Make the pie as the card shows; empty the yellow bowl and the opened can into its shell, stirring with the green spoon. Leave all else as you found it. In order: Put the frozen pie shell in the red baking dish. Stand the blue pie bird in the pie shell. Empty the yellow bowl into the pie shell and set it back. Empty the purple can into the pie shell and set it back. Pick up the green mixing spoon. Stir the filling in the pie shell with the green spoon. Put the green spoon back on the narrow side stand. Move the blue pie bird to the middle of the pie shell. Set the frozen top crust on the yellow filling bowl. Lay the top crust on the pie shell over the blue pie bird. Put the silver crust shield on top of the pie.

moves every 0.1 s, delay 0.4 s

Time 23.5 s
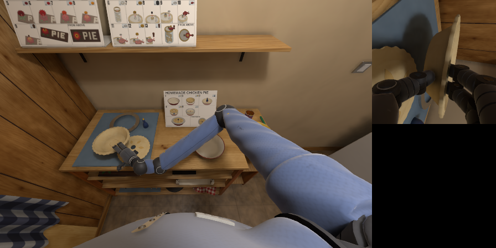C549 R399676352425533558474406521004t500490675i515519679m485516679e555612361 E500549

R555495502e551489497
R555495502e552488495
R555495501e552487493
R555495501e553485491
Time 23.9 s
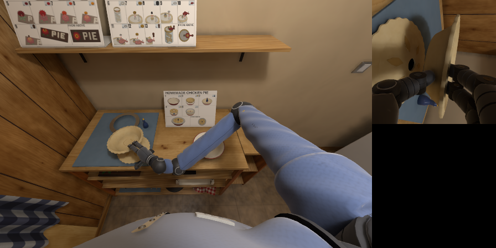C549 R423675353425533558474406520004t500490675i515519679m485516679e575607362 E500549

R554496501e554484489
R555495502e555480487
R555495502e556479484
R555495501e554477482
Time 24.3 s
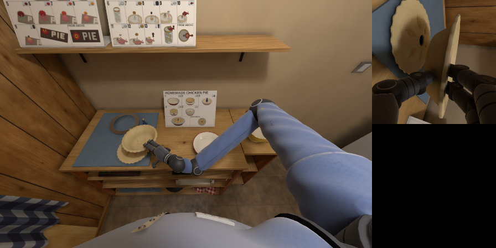C549 R446673354425533558474405520004t500490675i515519679m485516679e596601359 E500549

R554496501e552475481
R554495502e552473478
R554495502e552472475
R555495502e556474467
